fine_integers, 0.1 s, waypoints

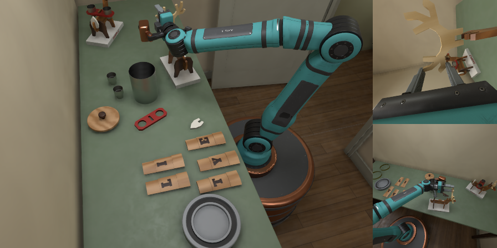R 430 -421 267, 12 -99 0, 0 -1 -100, 52. Camera 628 664 894, -18 -60 -78, -96 29 0
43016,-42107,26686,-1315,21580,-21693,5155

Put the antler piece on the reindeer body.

43016,-42107,25686,-1136,21678,-21777,4175
